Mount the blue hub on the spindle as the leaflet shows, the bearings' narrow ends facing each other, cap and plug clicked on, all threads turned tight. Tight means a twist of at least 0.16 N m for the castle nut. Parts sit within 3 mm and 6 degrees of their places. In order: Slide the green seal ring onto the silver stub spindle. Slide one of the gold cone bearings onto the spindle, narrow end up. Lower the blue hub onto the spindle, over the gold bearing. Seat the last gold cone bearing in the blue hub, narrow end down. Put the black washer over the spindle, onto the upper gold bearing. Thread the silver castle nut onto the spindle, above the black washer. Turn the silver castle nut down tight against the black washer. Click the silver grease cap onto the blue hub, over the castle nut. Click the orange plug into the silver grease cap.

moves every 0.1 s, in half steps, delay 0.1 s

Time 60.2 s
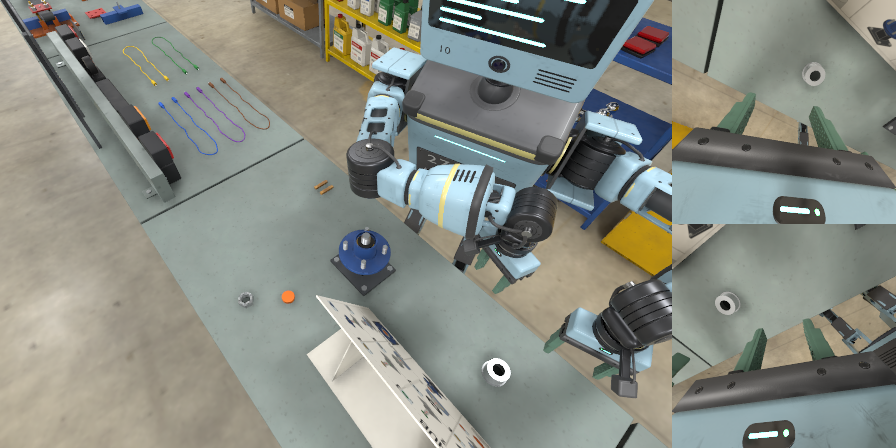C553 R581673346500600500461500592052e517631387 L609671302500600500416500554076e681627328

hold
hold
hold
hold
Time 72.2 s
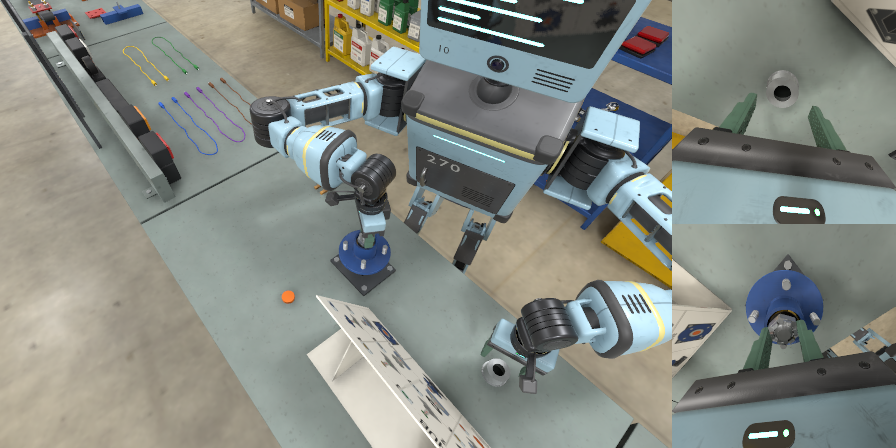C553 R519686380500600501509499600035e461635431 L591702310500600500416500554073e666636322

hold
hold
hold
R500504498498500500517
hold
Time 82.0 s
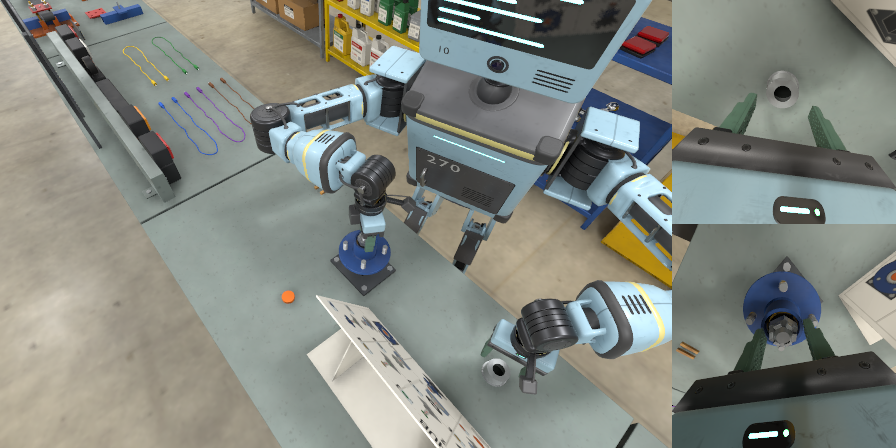C553 R519686380500600500534500406052e461640431 L591702310500600500416500554073e666636322

R500500500500392502500
R500500500500392500500
R500502502500392500500e498500502
R500500500500392500500
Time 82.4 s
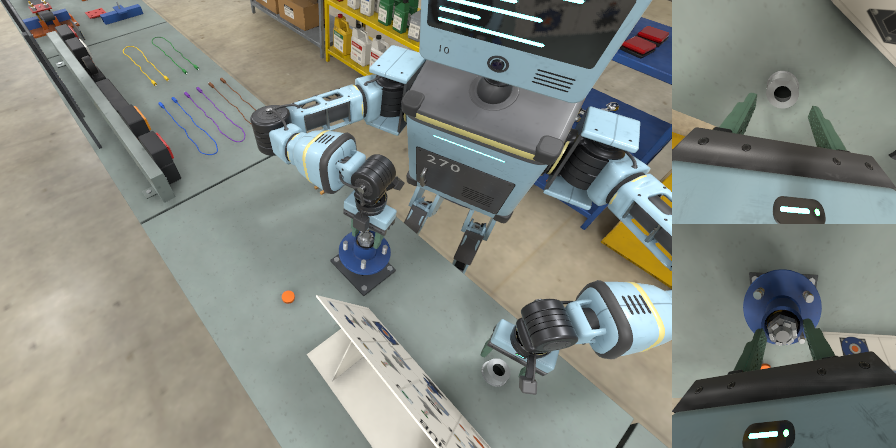C553 R519686380500600500592500460052e461641431 L591702310500600500416500554073e666636321

R500498500500394500500
R500500500500392500500
R500502500498414500500e502500500
R500500500498458500500
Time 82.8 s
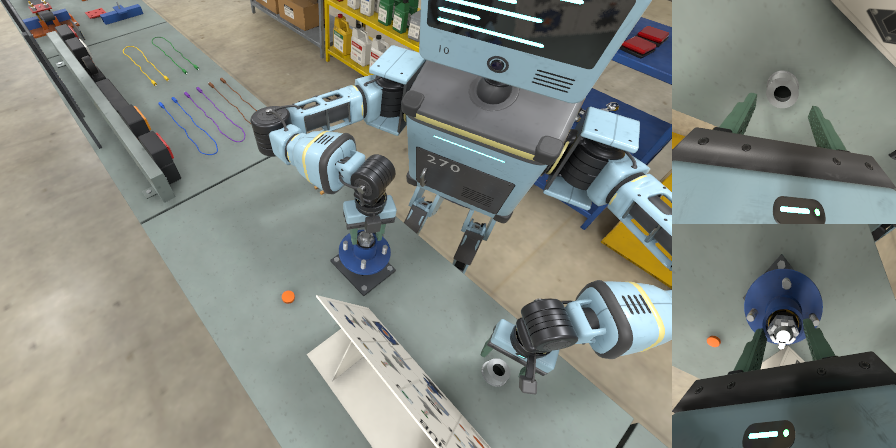C553 R519686380500600500593500536052e461642431 L591702310500600500416500554073e666636321

hold
hold
R500500500500500500460
R500500500500500500460
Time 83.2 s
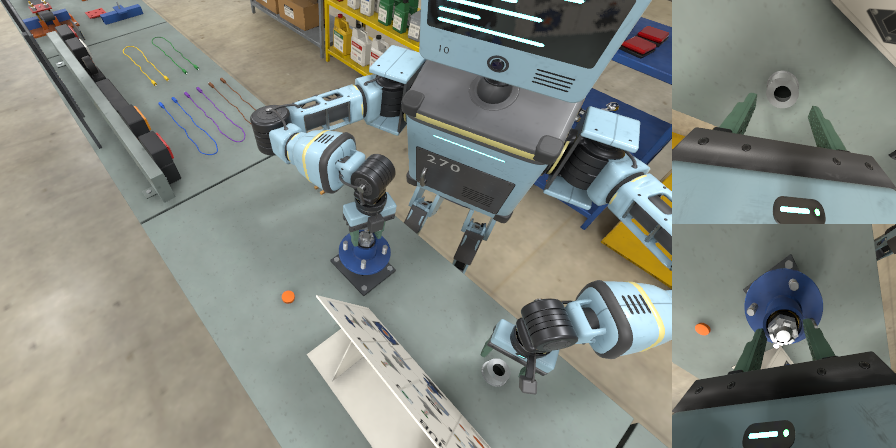C553 R519686380500600500593500537045e461642431 L591702310500600500416500554073e666636321

R500500500500500500460
R500500500500500500464
R500500500500508500500
R500500500500546500500
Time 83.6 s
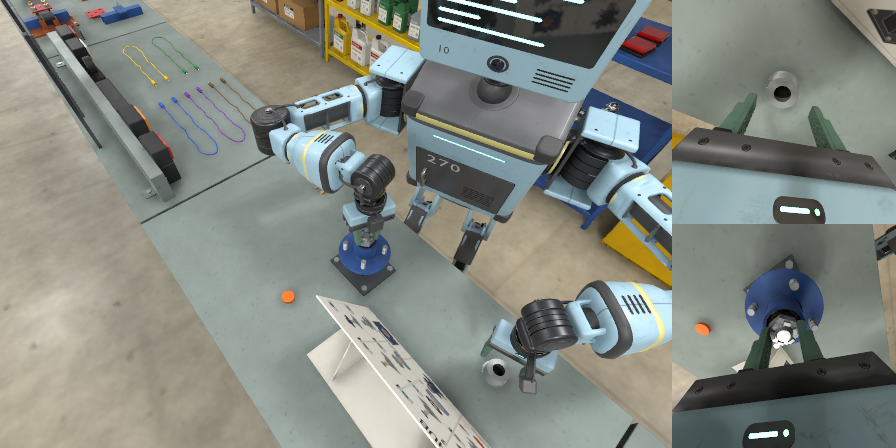C553 R519686380500600500594500535035e461642431 L591702310500600500416500554073e666636321

R500500500502586500500
R502500500502604500500
R502500500500606498500e500492500
R502500500500608498500
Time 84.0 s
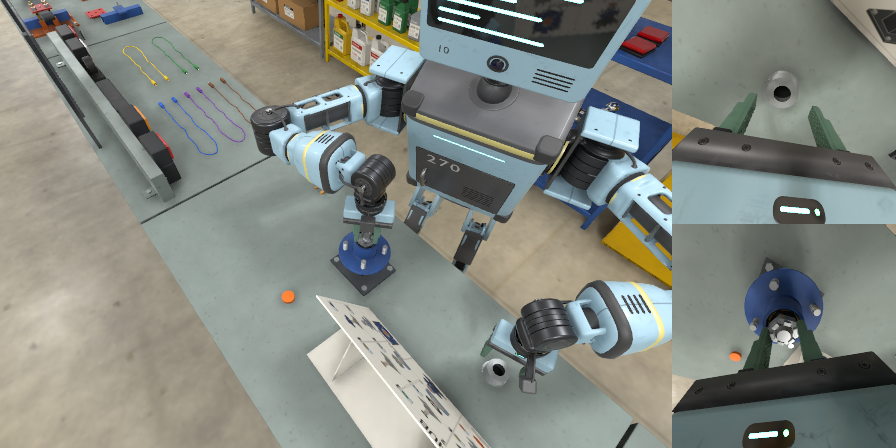C553 R518686380500600500594500466035e461641431 L591702310500600500416500554073e666636321

R502500500502608498500
R502500500500608498500
R502500500500608498500e498494502
R504500499499610496500
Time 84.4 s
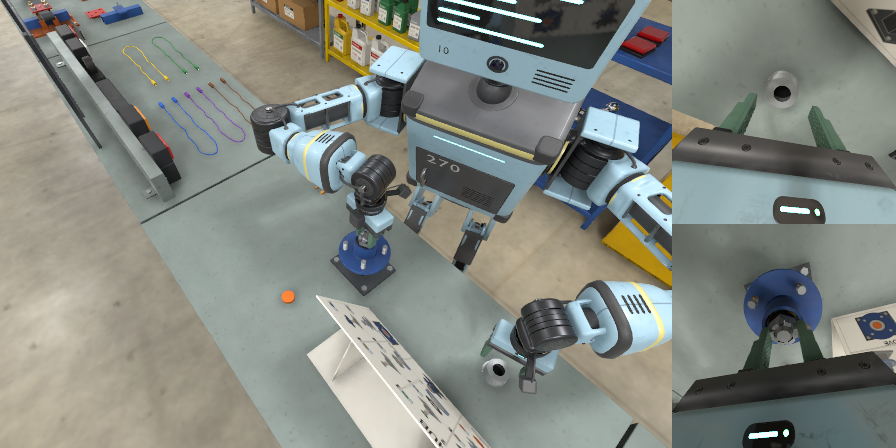C553 R518686380499600500532501405035e461640431 L591702310500600500416500554073e666636321

R504500499499608496500
R504500499499608496500
R504500497497610496500e499494504
R504500497497608496500
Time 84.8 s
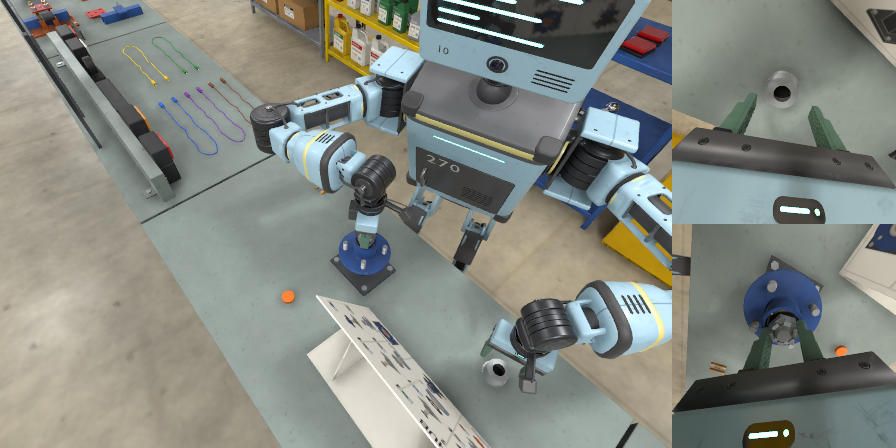C553 R518686380499600501462501407035e461639431 L591702310500600500416500554073e666636321

R504498497497608496500
R504498497498608498500
R504498497498608498500e497496505
R503498495498608498500
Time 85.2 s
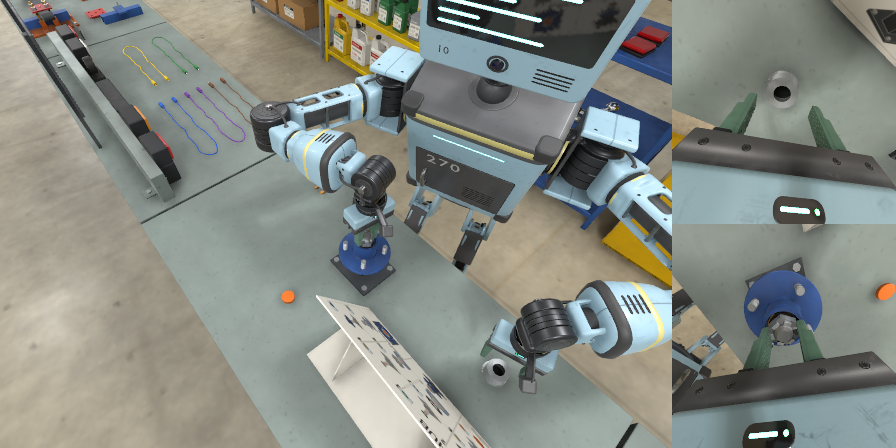C553 R518686380500600501404500473035e461639431 L591702310500600500416500554073e666636321

R501498496498608498500
R501498496496608499500e499492504
R501498496496608501500
R501498496498608500500
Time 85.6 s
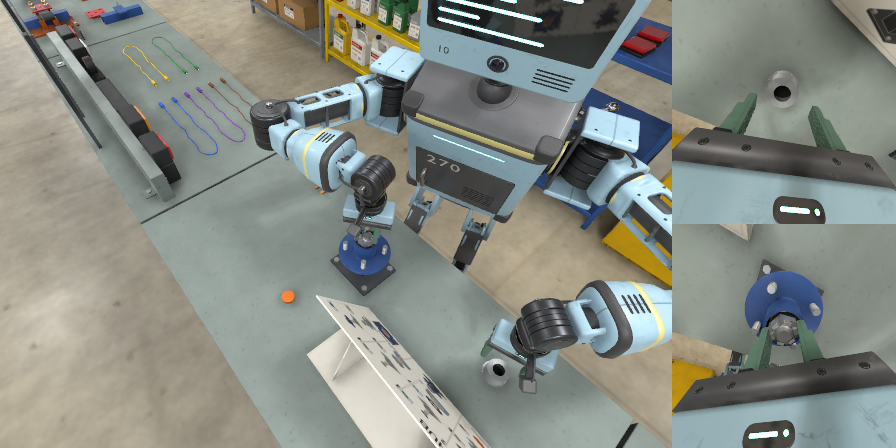C553 R519686380500600501413499550035e461638431 L591702310500600500416500554073e666636321

R501498496498608500500
R501498496498608500500e498490502
R499498496498610500500
R500498498498610500500
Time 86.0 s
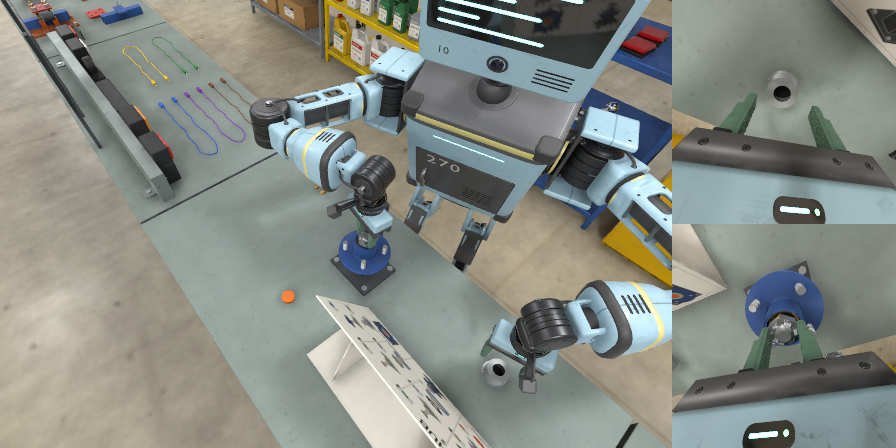C553 R519686380500600501466499594035e461636431 L591702310500600500416500554073e666636321

R500498498498602500500
R500498498498564500500
hold
hold
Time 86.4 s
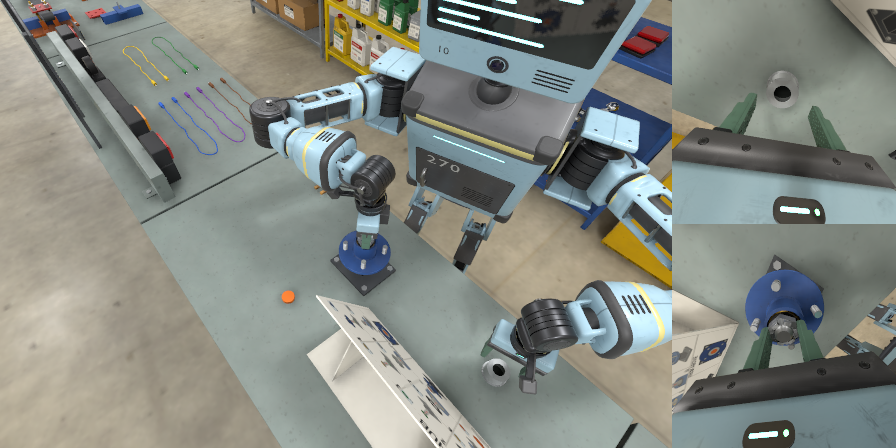C553 R519686380500600501514499599035e461636431 L591702310500600500416500554073e666636321

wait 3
R500496498
hold
hold
R500496498498500500517
hold
hold
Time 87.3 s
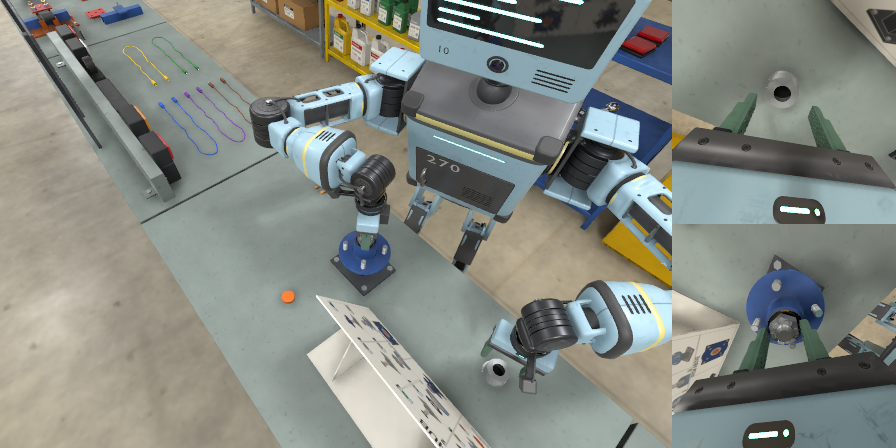C553 R519686380500600500514500599052e461636431 L591702310500600500416500554073e666636321

hold
R500500500500476500500
R500500500500434502500e500498500
R500500500500404502500
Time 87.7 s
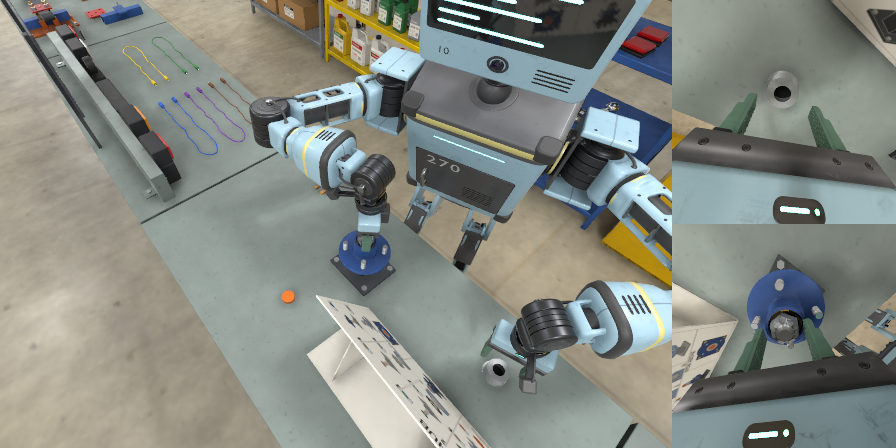C553 R519686380500600500492500600052e461636431 L591702310500600500416500554073e666636321

R500500500500394500500
R500502500500392500500
R500500500500390502500e498500500
R500500500500392502500
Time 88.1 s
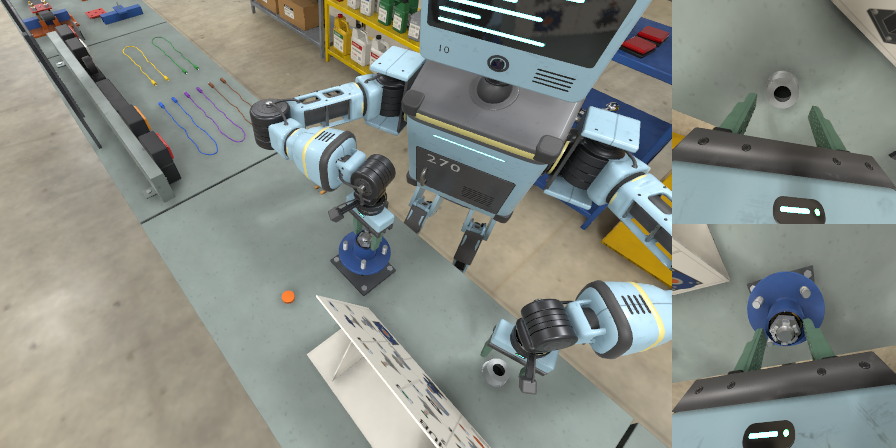C553 R519686380500600500422500563052e461637431 L591702310500600500416500554073e666636321

R500500500500394500500
R500500500500392500500
R498500500500392500500e500500500
R500500500500390502500
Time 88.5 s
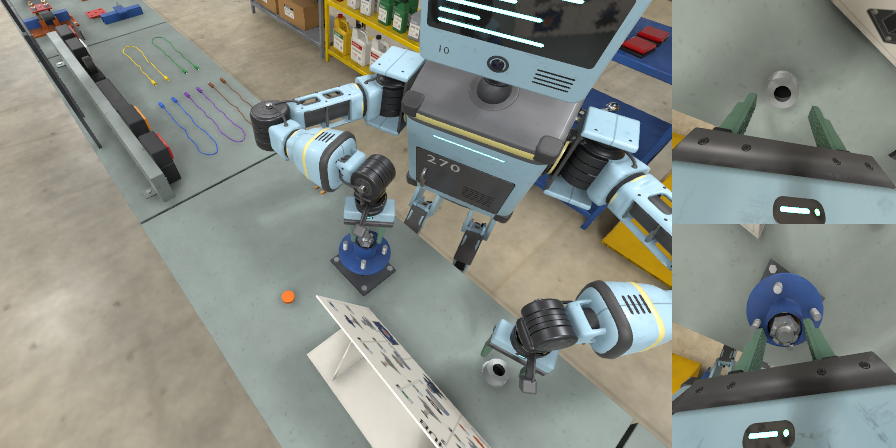C553 R519686380500600500401501488052e461638431 L591702310500600500416500554073e666636321

R500500500498392502500
R500500500498392500500
R500500500500392500500e500502500
R500500500500392502500
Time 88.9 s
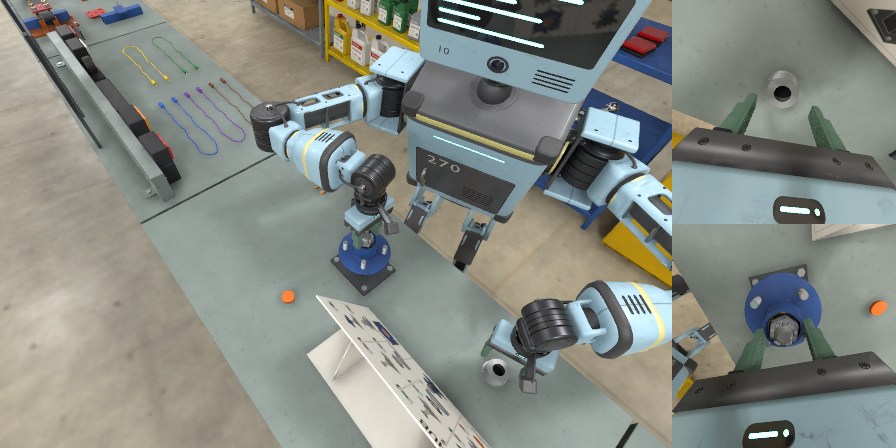C553 R519686380500600500449500414052e461639431 L591702310500600500416500554073e666636321

R500500500500392502500
R500500500500394500500
R500500500500392500500e498500502
R500500500500392500500
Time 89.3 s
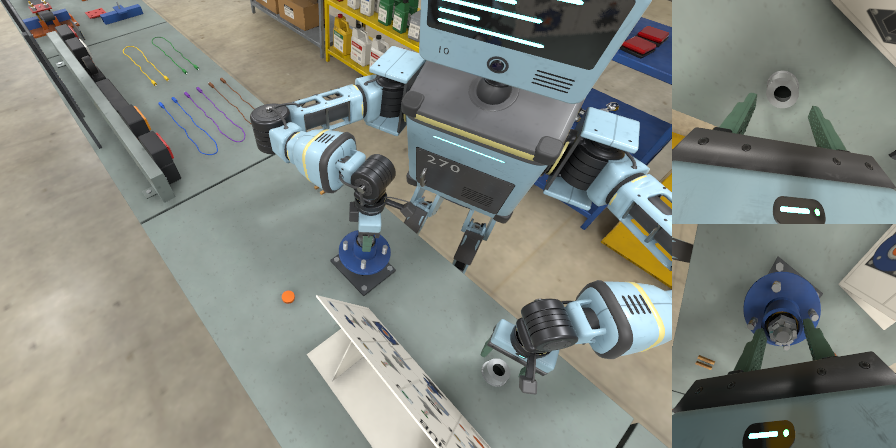C553 R519686380500600500526500403052e461640431 L591702310500600500416500554073e666636321

R500500500500390502500
R500500500498392502500
R500500500498392500500e500500502
R500500500500392500500
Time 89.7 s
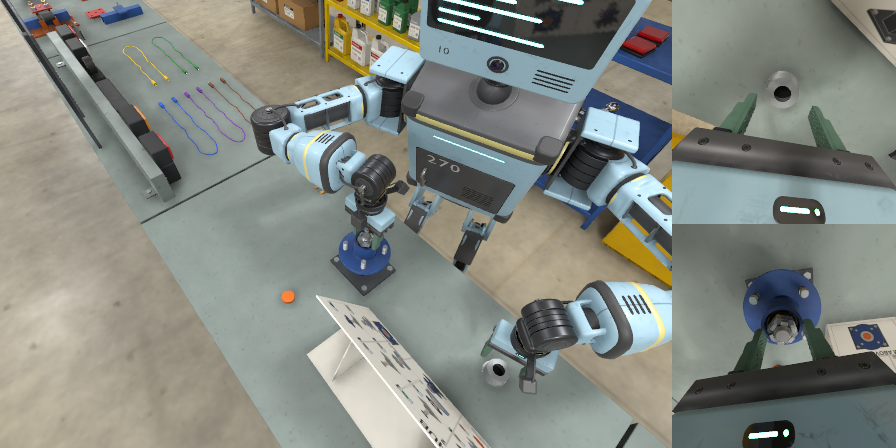C553 R519686380500600500582500443052e461641431 L591702310500600500416500554073e666636321

R500500500500392500500
R500500500500392500500
R500500500500392502500e498500500
R500500500500416502500
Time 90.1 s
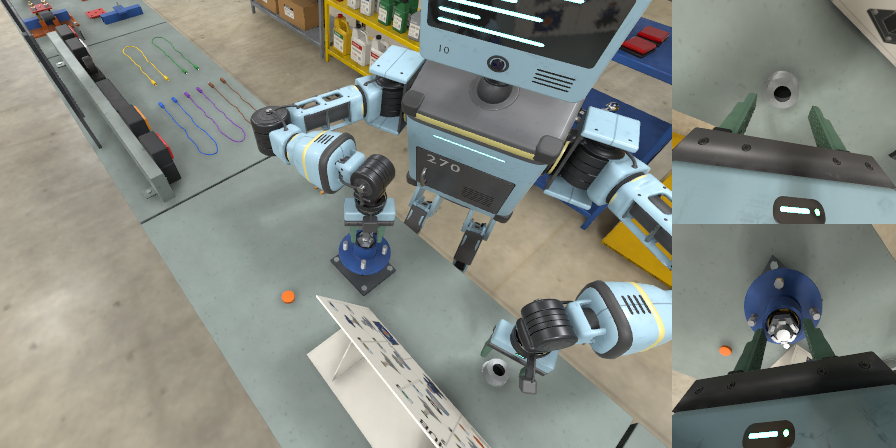C553 R519686380500600500596500528052e461642430 L591702310500600500416500554073e666636321

R500500500500460500500
hold
R500500500500500500500
R500500500500500500460
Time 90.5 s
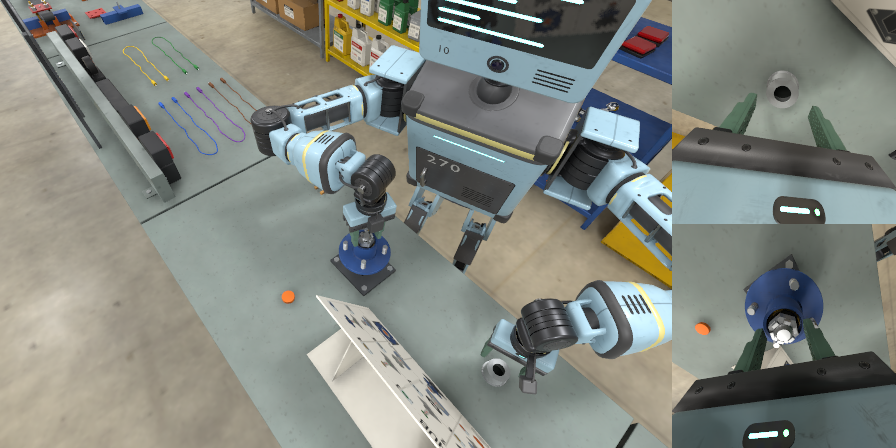C553 R519686380500600500593500537052e461642430 L591702310500600500416500554073e666636321

R500500500500500500460
R500500500500500500460
R500500500500500500464
R500500500500508500500
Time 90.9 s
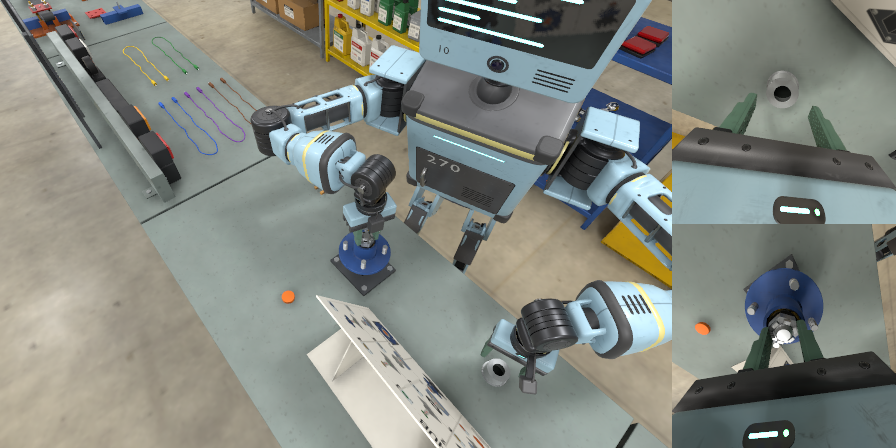C553 R519686380500600500593500537035e461642430 L591702310500600500416500554073e666636321

R500500500500544500500
R500500500500584500500
R500500500500604500500
R500500500500610498500e500492502
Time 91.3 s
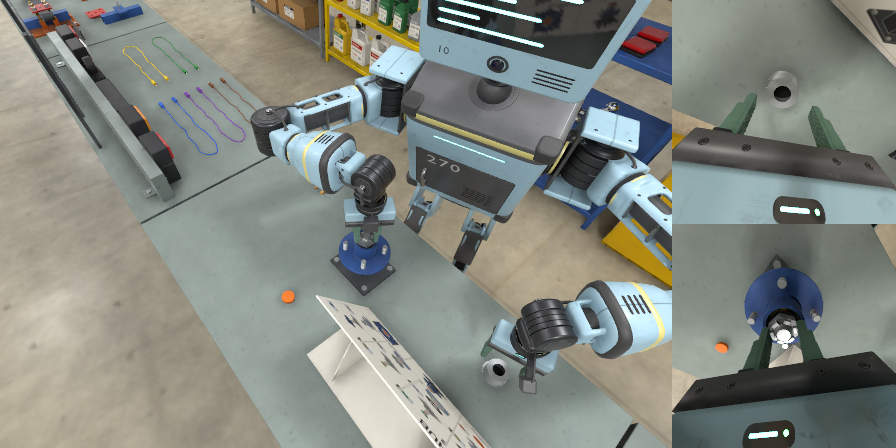C553 R518686380500600500599500486035e461642430 L591702310500600500416500554073e666636321

R502500500500608498500
R502500500500610498500
R502500500500608498500
R504500499500608498500e498494502
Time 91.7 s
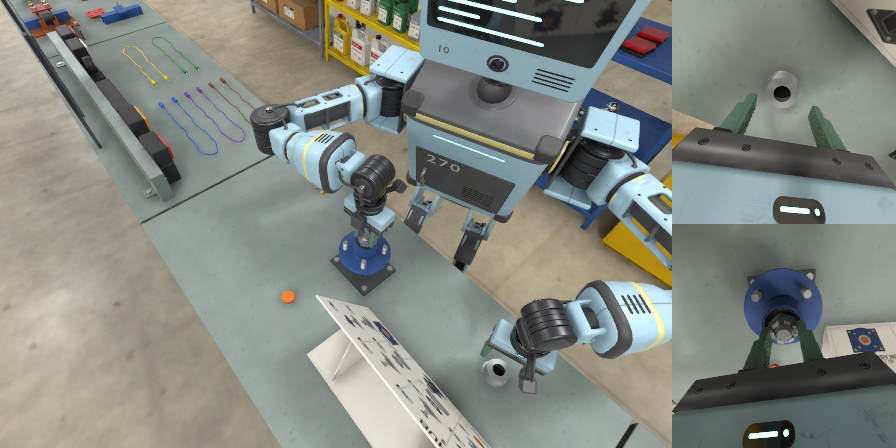C553 R518686380500600500559501419035e461641431 L591702310500600500416500554073e666636322

R504500499500610498500
R504498499500610498500
R504498497498606498500
R504498497498608498500e498494502
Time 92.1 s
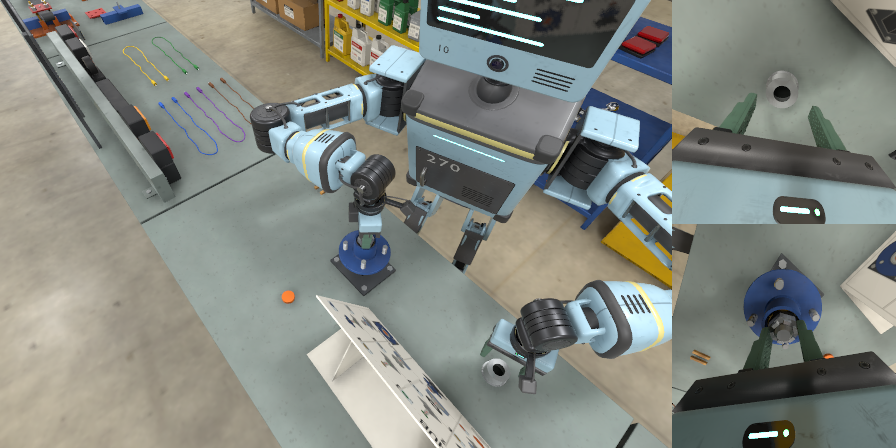C553 R518686380499600501482501402035e461640431 L591702310500600500416500554073e666636322

R504498497498608498500
R503498495498608498500
R503498495498608498500e498494502
R503498495498610498500
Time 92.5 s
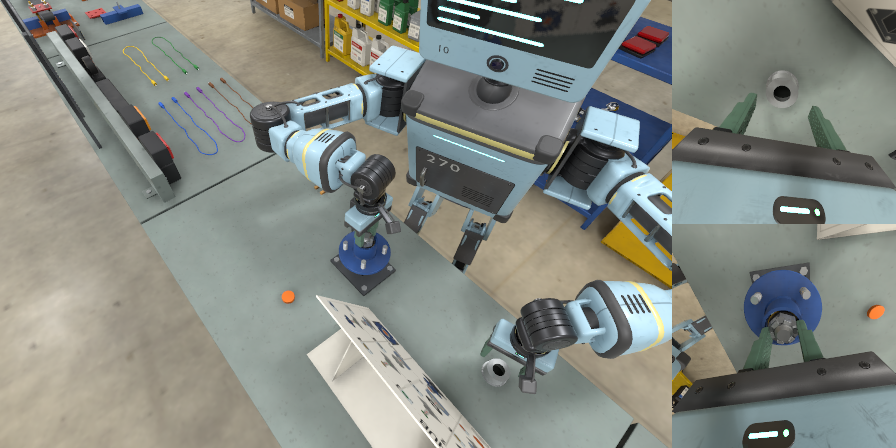C553 R518686381500600501412500453035e461639431 L591702310500600500416500554073e666636321

R503498495498610498500
R503498494498610498500
R501498494498608498500e500490502
R501498494498608498500
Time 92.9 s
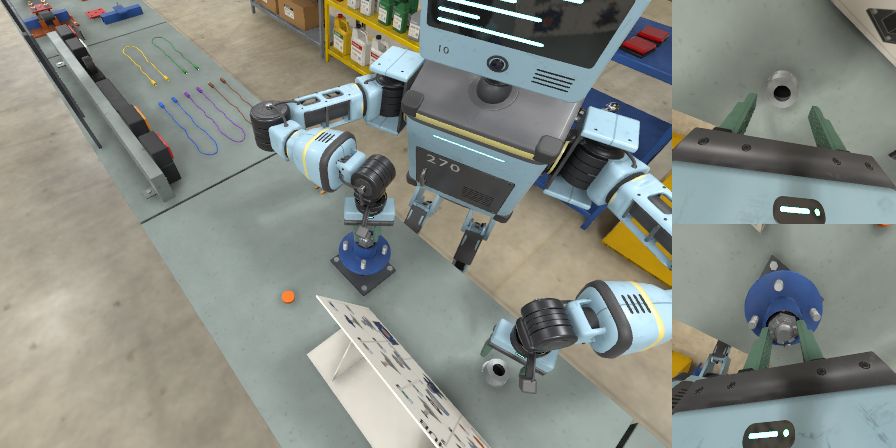C553 R519686381500600501405500532035e461638431 L591702310500600499416500554073e666636322

R501498494498608500500
R499498494498608500500
R499498494498610500500e498492502
R499498494498610500500
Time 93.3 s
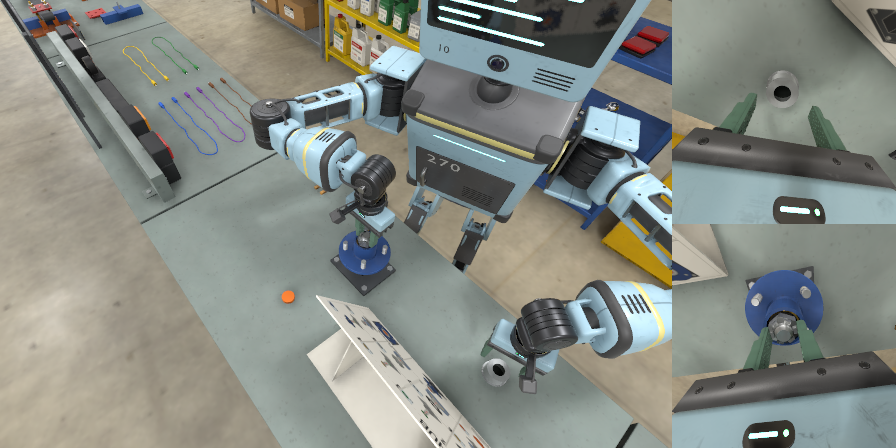C553 R519686380500600501448499585035e461637431 L591702310500600500416500554073e666636322

R499498496498610500500
R497498496498602500500
R497498496498564500500
R497496496498524500500
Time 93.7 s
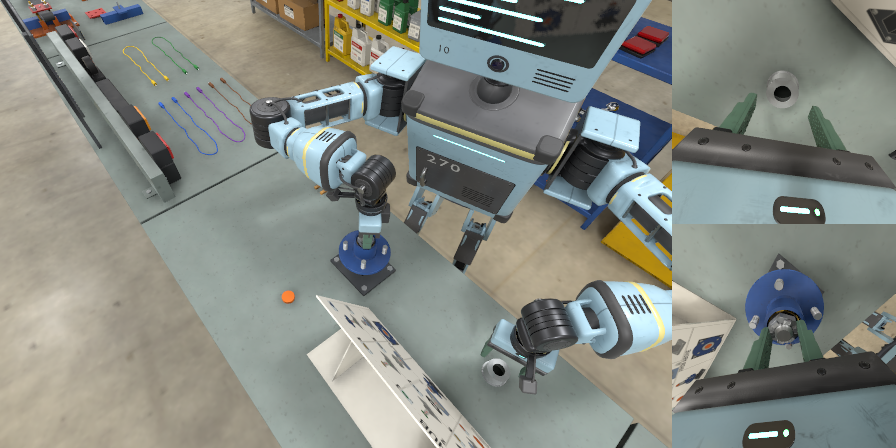C553 R519686380500600501514499599035e461637431 L591702310500600500416500554073e666636321

hold
hold
R498496498498500500517
R498496498498492500500e500490502
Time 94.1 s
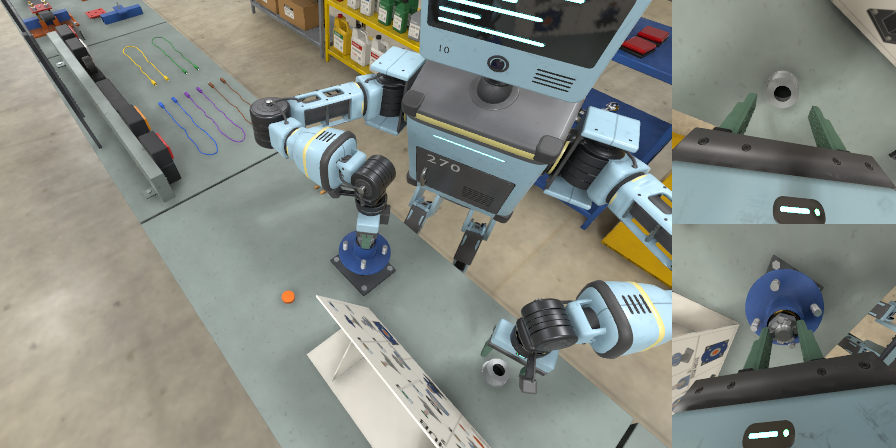C553 R519686380500600500515500599042e461636431 L591702310500600500416500554073e666636322

R500498498498454500500
R500500500500414502500
R500502500500396502500
R500500500500392500500
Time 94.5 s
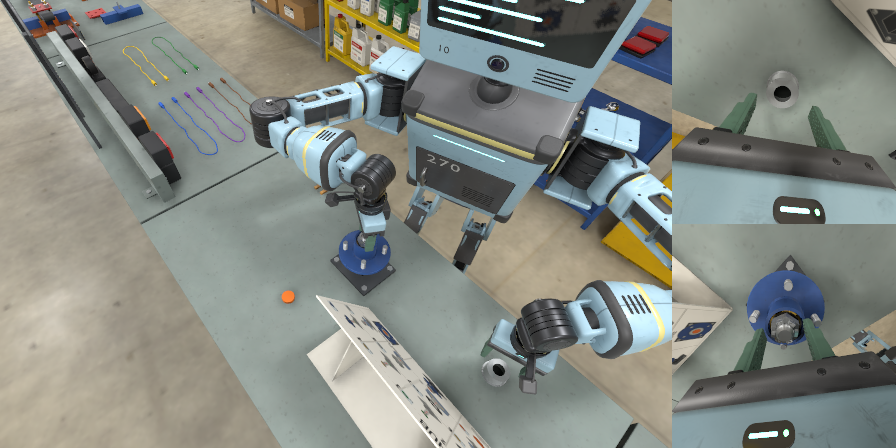C553 R519686380500600500463500593052e461637431 L591702310500600500416500554073e666636322

R500500500500392500500e500502500
R500500500500392500500
R500500500500392500500
R500500500500392502500e498502500
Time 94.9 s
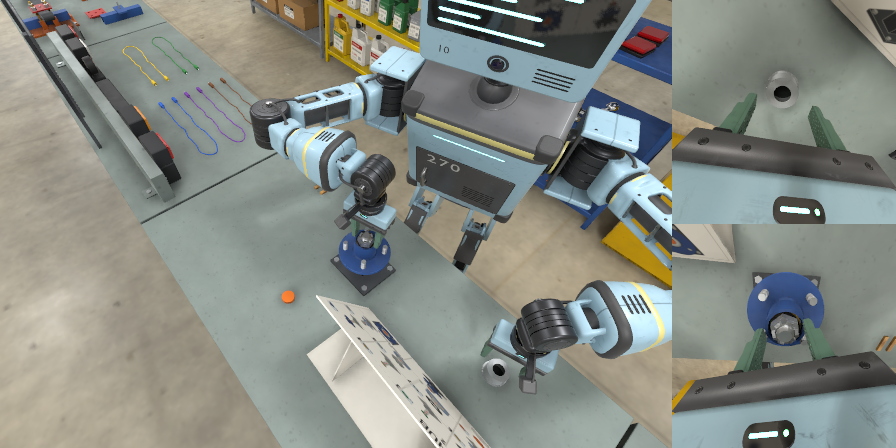C553 R519686380501600500404500528052e461638431 L591702310500600500416500554073e666636322

R500500500498392502500
R500500500498392500500
R500500500500390500500
R500500500500392502500e502500498
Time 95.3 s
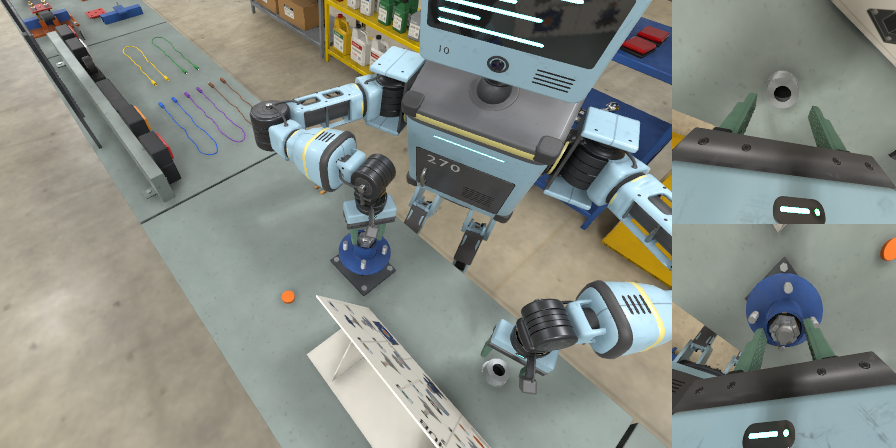C553 R519686380500600500408500460052e461639431 L591702310500600500416500554073e666636321

R500500500500392502500
R500500500500392500500
R500502500500392500500
R500500500498392500500e500500500
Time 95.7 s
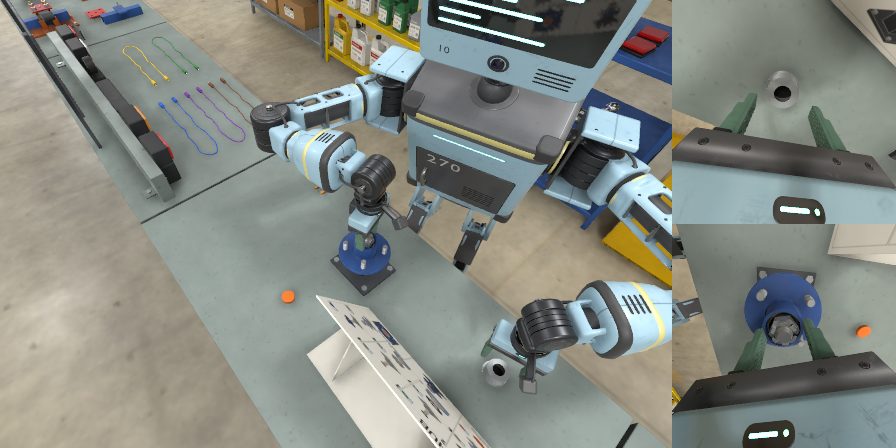C553 R519686380500600500475500403052e461640431 L591702310500600500416500554073e666636322

R500500500500392502500
R500500500500390502500
R500498500500392500500
R500500500500394500500e498500502
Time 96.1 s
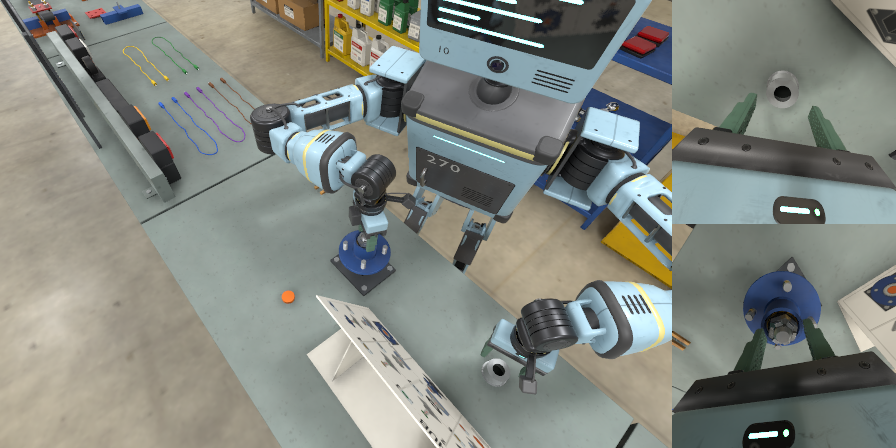C553 R519686380500600500553500415052e461641430 L591702310500600500416500554073e666636321

R500500500498392500500
R500500500498392500500
R500500500500392502500
R500500500500392502500e500500500
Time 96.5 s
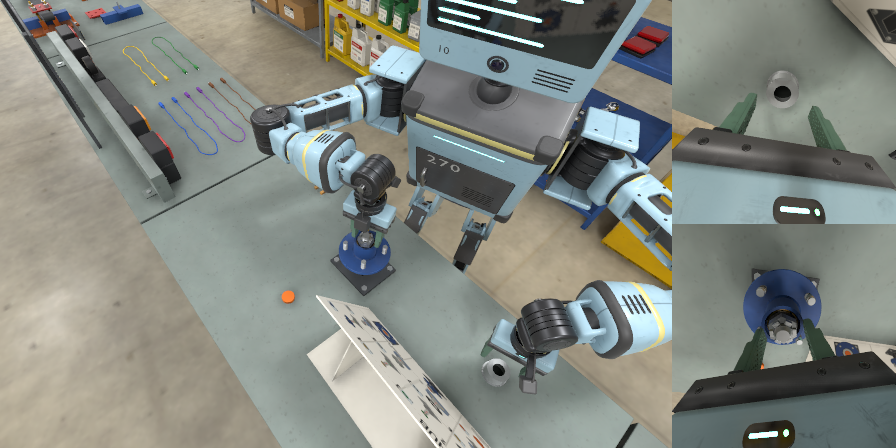C553 R519686380500600500595500469052e461642430 L591702310500600500416500554073e666636321

R500500500500390500500
R498500500500400500500
R500502500500438500500
R500500500500476500500
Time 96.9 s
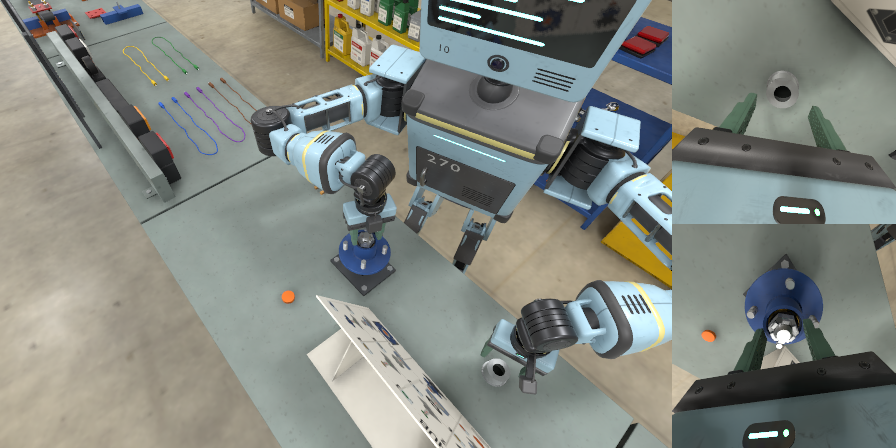C553 R519686380500600500594500535052e461642431 L591702310500600500416500554073e666636322

hold
hold
R500500500500502500460
R500500500500502500460
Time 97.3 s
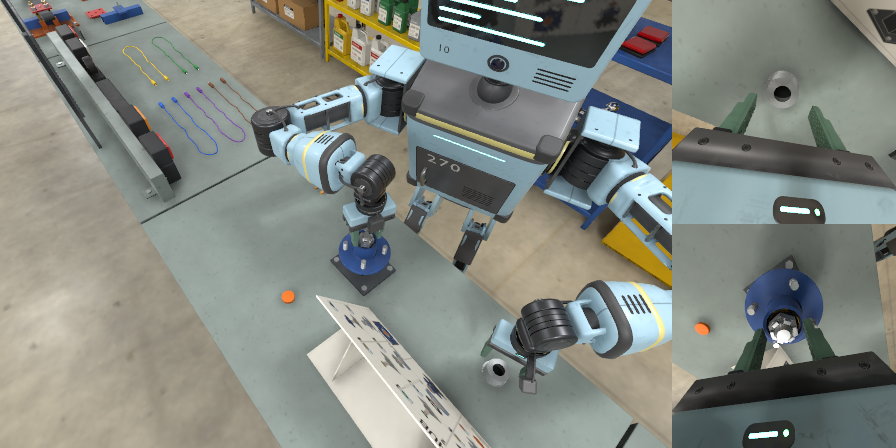C553 R519686380500600500593500537037e461642431 L591702310500600500416500554073e666636322

R500500500500500500460
R500500500500500500490
R500500500500508500490
R500500500500544500490
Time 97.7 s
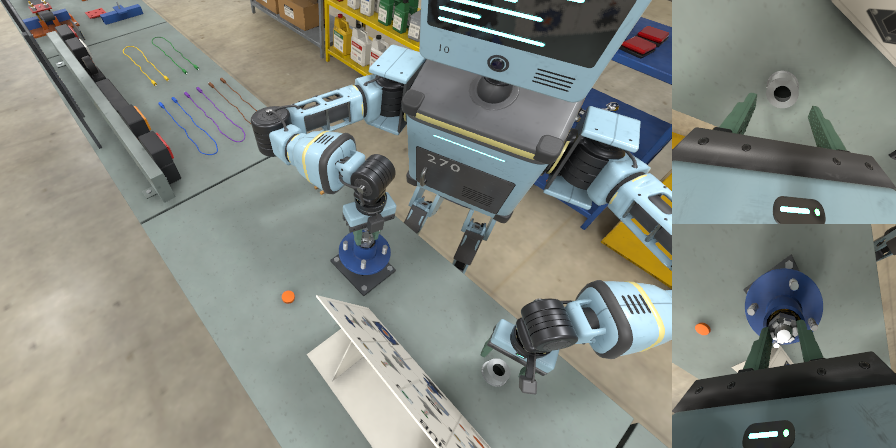C553 R519686380500600500595500531035e461642431 L591702310500600500416500554073e666636322

R500500500500584500500e500492500
R500500500500602500500
R500500500500604500500
R502500500500608500500
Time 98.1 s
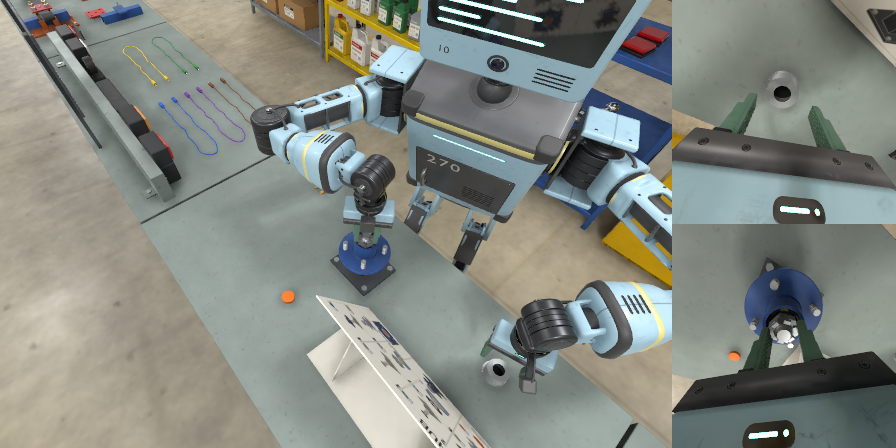C553 R518686380500600500591500459035e461642431 L591702310500600500416500554073e666636322

R502500500500608498500e500492500
R502500500500606498500
R502500500500606498500
R504500499500608498500
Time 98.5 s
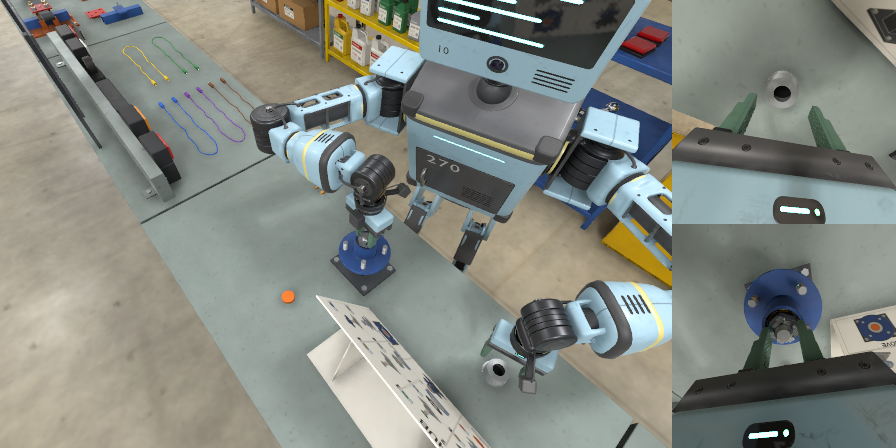C553 R518686380500600500543500410035e461641431 L591702310500600500416500554073e666636321

R504498499500606498500
R504498497500606498500e498492502
R504498497500606498500
R504498497498606498500
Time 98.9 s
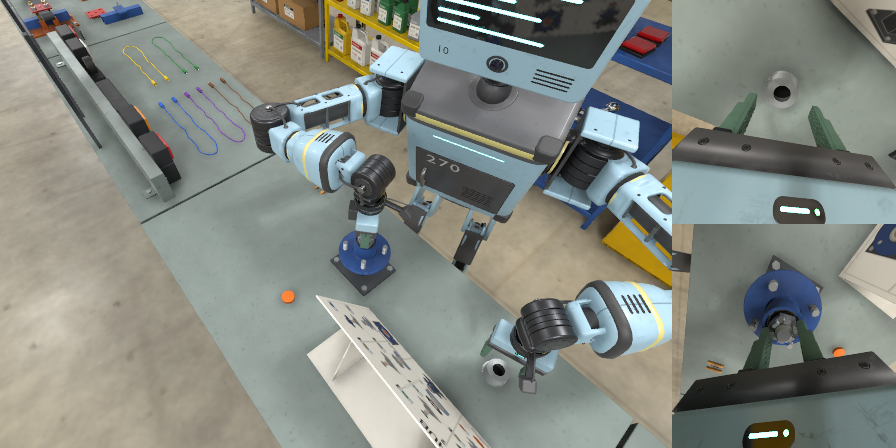C553 R518686380499600501466500406035e461639431 L591702310500600500416500554073e666636322

R504498497498606498500 L502504498
R503498495498608498500e498494502 L501518494502500500500
R503498495498606498500 L501534490
R503498495498606498500 L501538492
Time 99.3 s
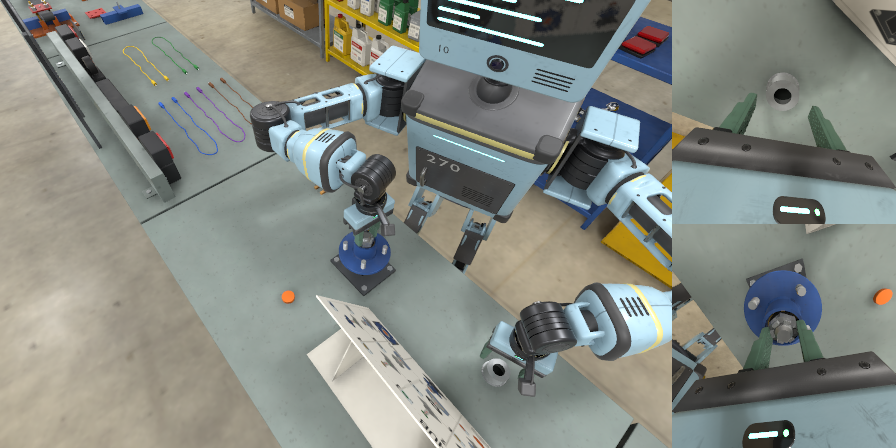C553 R518686380499600501409500458035e461639431 L591706309500600500416500554073e665637321

R501498496498606498500e498494502 L501536496
R501498496498606498500 L502536500
R501498496498608498500 L502534500
R501498494498608498500 L500524500
